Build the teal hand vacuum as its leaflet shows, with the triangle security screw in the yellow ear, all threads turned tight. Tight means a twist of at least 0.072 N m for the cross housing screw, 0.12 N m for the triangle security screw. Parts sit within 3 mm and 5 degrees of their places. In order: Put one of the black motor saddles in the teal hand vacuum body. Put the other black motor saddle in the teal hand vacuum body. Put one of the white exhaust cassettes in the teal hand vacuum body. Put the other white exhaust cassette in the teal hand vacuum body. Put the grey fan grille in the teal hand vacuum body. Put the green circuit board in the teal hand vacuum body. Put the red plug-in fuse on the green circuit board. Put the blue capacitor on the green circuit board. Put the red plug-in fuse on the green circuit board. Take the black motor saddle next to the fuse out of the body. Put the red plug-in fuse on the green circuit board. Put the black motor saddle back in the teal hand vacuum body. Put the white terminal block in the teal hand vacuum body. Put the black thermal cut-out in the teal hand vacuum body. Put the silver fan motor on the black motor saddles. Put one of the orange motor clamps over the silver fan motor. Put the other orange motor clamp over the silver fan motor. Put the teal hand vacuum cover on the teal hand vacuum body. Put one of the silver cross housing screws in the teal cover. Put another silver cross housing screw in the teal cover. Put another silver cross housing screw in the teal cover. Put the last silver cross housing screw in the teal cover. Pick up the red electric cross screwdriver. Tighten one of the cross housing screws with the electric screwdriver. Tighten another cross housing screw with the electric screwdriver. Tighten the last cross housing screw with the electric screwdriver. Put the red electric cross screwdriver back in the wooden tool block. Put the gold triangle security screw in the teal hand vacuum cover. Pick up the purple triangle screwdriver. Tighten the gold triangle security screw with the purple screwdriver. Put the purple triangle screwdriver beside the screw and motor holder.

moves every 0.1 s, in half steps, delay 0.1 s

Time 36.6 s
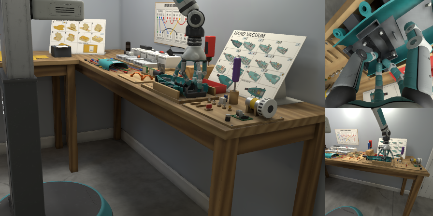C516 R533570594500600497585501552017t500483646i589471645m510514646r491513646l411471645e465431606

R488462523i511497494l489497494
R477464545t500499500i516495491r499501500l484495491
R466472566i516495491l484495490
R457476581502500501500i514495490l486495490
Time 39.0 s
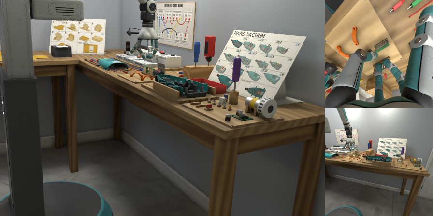C516 R480559702500600499587500550019t500483646i612464630m510514646r490514646l390464631e436412665

R493512512i501499499
hold
R498500499
R499498497
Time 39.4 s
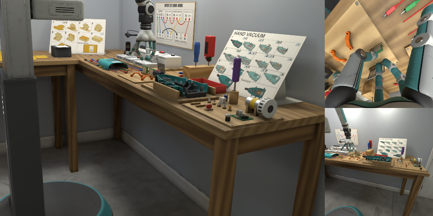C516 R478561705500600500587500550019t500483646i613463629m510514646r490514646l389464631e437414666

hold
hold
hold
R500498496
R501498494
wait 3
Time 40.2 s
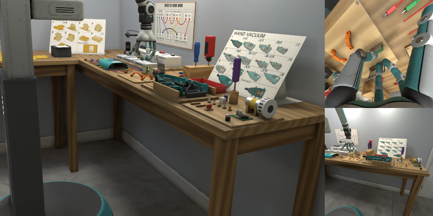C516 R479561705500600500587500550019t500483646i613463629m510514646r490514646l389464631e437414666

R500512493500502500500t500499500m501502500r499501500
R498528487500504500500
R498538487
R498538492500502500500t500499500
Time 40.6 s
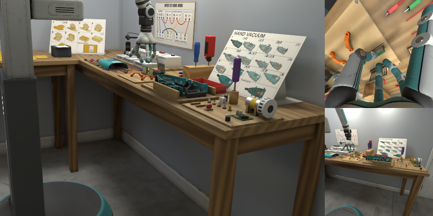C516 R478567703500600500588500548021t500482646i613463629m511515646r489515646l389464631e439417667

R499532494
R499524497
R499512497
hold
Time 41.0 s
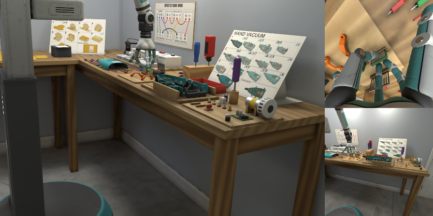C516 R478573703500600500588500548022t500481646i613463629m511516646r489515646l389464631e441421669

hold
Rt500501500m499499500r500499500l498499498
Rt500505500m498496500r502497500
hold
Rt500505500m497496500r503497500
Rt500505500m497496500r503496500
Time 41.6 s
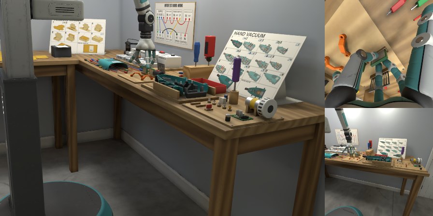C516 R478573703500600500588500548015t500485646i613463629m510513646r490513646l389464631e441421669

Rt500504500m497496500
Rt500505500m497496500r503496500
Rt500500499m499499500r503496500
Rt500503498m498498498r501498498
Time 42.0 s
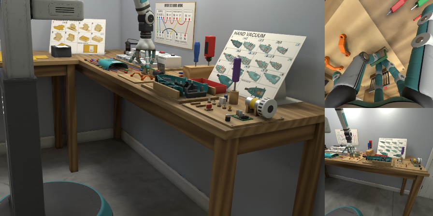C516 R478572703500600500588500548008t500489647i613463629m508510647r493510647l389464631e441421669

Rt500508495i498501502m495494495r504495495l501500500
Rt500513492i494502505m493491493r506492493l504501503
Rt500513492i493503506m493491493l506502505
R499496497t500512493i494502505r506491494l506502505
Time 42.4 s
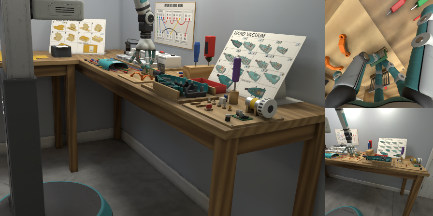C516 R478573703500600500588500548006t500490646i609464632m507509646r493509646l394465635e441421669

R499480497i494502505
R500460496i494502505m494491494l502501501
R508446484i494502504l501501501
R517442466i494502504l501501501
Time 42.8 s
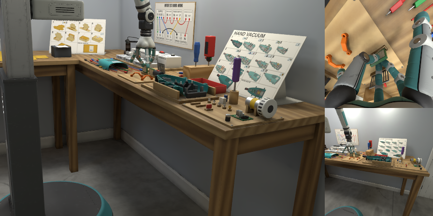C516 R479567702500600500588500548006t500490646i603467638m506509646r493509646l399467639e439416666

R530448441i495502503l503501502
R540458419i494502504l501500501
R548468407
R552476400i495501502l501500500
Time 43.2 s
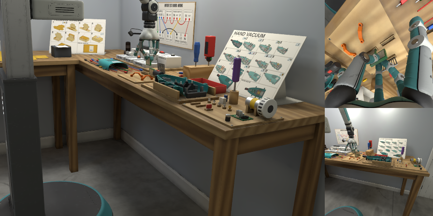C516 R486557689500600500588500548006t500490646i596469642m506509646r493509646l401468641e440408655

R555482400
R553486399
R553490399i497501501m495490494l503501502
R554492397l505502503
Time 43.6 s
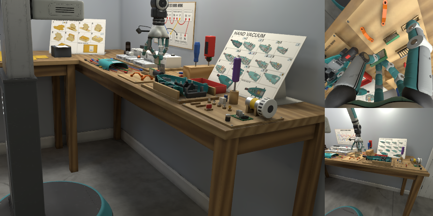C516 R498553667500600500588500548006t500490646i592470644m506509646r493509646l403468641e445407642

R554496397
R554498397l502501501
R551500398l502500501
R553500399
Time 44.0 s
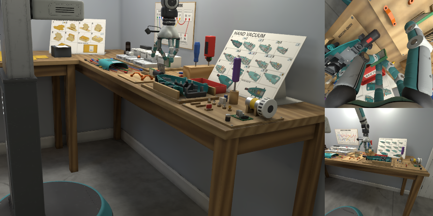C516 R510553645500600500588500548006t500490646i590471645m507509646r494509646l407470644e451409630

R553502399498498499500
R553506399
R550508404
R546510411
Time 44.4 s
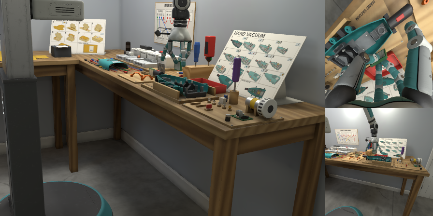C516 R522554623499600500587500549006t500490646i590471645m507509646r494509646l408470644e456415619

R540512424
R535512432
R527514444
R523516455
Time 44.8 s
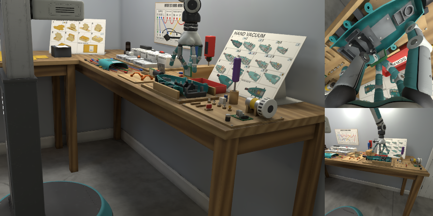C516 R531557606499600500587500549006t500490646i590471645m507509646r494509646l408470644e460422611

R514516469
R508516479
hold
hold
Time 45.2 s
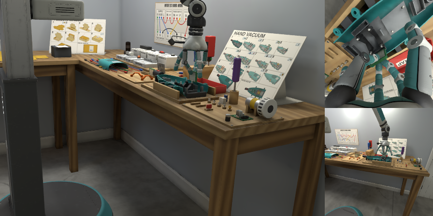C516 R534561600500600500587501549006t500490646i590471645m507509646r494509646l408470644e463426609

R497498501
hold
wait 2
R499496502
R498496503
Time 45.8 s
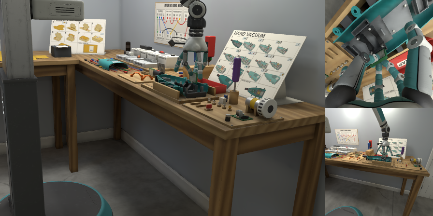C516 R534561600500600500587500549006t500490646i590471645m507509646r494509646l408470644e463426609

hold
hold
hold
R497500501502500501500
R499504502502502504500
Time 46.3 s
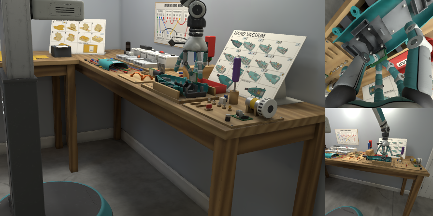C516 R534561601500600500587500549006t500490646i590471645m507509646r494509646l408470644e463426609

R500508500502504504500
R500506500
R497504501
R497502501
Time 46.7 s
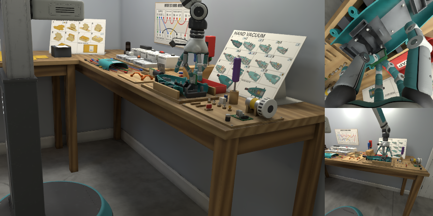C516 R534563601498600501588502547006t500490646i590471645m507509646r494509646l408470644e464428609

R497504501
R498508499
R498510499
R497510501
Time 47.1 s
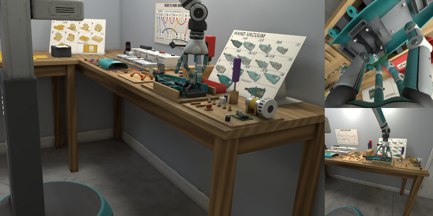C516 R534565601498600501588502547006t500490646i590471645m507509646r494509646l408470644e464430608

R497508501
R497508501
R498506499
R498506499
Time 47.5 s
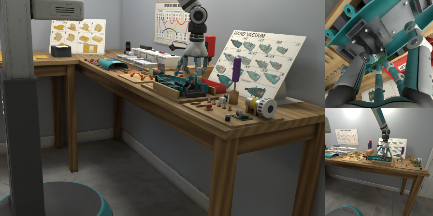C516 R534567601498600501588502547006t500490646i590471645m507509646r494509646l408470644e465431608

R497504501
hold
R497498501
hold
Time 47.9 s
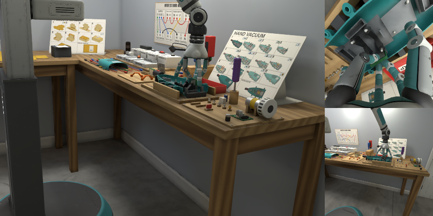C516 R534568601498600501588501547006t500490646i590471645m507509646r494509646l408470644e465431608

hold
Rt500507496m497494497r504495497
Rt500501499m500499499r501499499
Rt500499500m500501500r499500500
Rm500501500r499501500
Rt500499500m500501500
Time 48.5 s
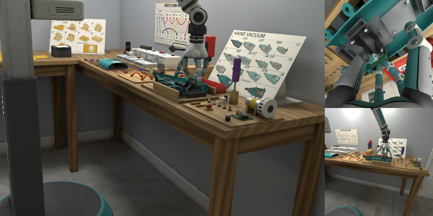C516 R534568601498600501588501547009t500488646i590471645m507510646r493511646l408470644e465431608

Rm501501500r499501500
Rt500498499m502502499r499502499
Rr499501499
Rt500499500m501501500
Rt500498501i511497494r499501501l490497494
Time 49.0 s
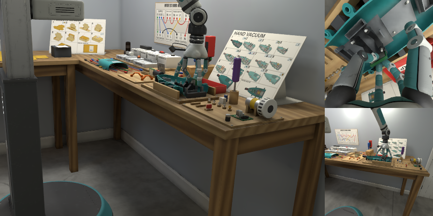C516 R534568601498600501588501547013t500486645i590471645m509512646r492512645l408470644e465432608

R497490501i513496492l488496492
R496474502i517495490l488496492
R492462514t500499500i514495490m500501500l490497492
R481460538i511497492l490497492
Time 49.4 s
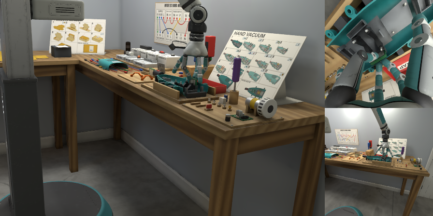C516 R534564602498600501588501547015t500485646i607465634m509512646r491513646l396466636e464428609

R468468563t500499500i505498495l492498493
R458474580i504499496
R451478592
R446482598i502499498
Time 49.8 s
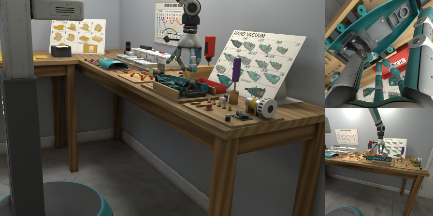C516 R526558618498600501588501547016t500484646i610464632m509513646r491513646l388464630e459419618

R444486602500500500500
R444488602
R443490601501500498500i504499496
R443494601
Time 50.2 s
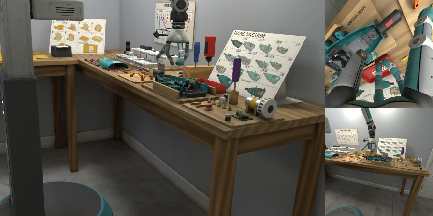C516 R514555641499600500588501547016t500484646i610464632m509513646r491513646l388464629e453412630

R444496599
R444498599500500500500
R445500597
R447502594
